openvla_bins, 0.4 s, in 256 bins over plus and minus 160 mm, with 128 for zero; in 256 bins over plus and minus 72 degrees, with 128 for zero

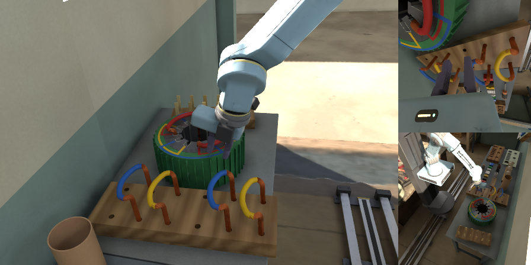R 53 42 693, -13 78 61, 92 33 -23, 25. Base. Camera 561, -8 -83 -55

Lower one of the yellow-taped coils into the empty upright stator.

157 162 81 123 123 112 88 128 128 128
